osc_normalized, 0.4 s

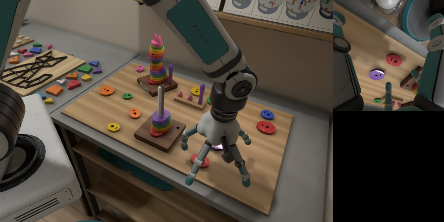R 498 -144 72, 0 6 -100, -4 100 6, 158, tips 0 -118 127, 109 -36 131, 42 58 147, -42 58 147, -109 -36 131. Base. Camera 157 -409 570, 44 62 -65, 83 -56 3

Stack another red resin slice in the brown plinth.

[-0.177, 0.001, 0.039, 0.016, -0.012, -0.846, -0.99, 0.000, 0.000, 0.000, 0.000, 0.000, 0.000, 0.000, 0.000, 0.000, 0.000, 0.000, 0.000, 0.000, 0.000, 0.000, 0.000, 0.000, 0.000]
